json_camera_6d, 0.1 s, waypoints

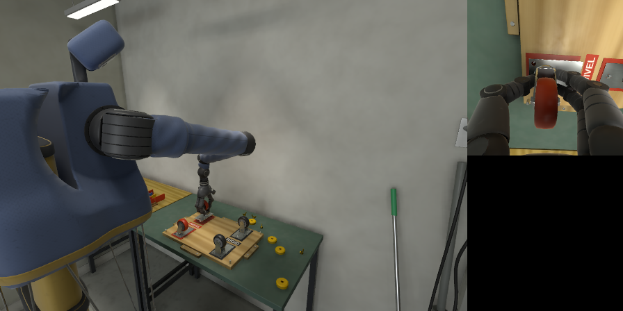R -186 359 1550, 1 97 25, -58 21 -79, 30, tips 0 -26 175, 15 26 177, -15 26 177. Base. Camera 826, -1 -97 -26
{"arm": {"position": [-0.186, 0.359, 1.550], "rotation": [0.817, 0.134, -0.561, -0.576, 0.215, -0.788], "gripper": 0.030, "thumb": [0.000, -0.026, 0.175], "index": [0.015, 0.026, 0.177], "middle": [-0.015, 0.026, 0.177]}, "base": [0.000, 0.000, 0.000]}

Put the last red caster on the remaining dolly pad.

{"arm": {"position": [-0.186, 0.360, 1.551], "rotation": [0.817, 0.134, -0.561, -0.577, 0.214, -0.788], "gripper": 0.015, "thumb": [0.000, 0.002, 0.163], "index": [0.015, 0.004, 0.170], "middle": [-0.015, 0.005, 0.170]}, "base": [0.000, 0.000, 0.000]}
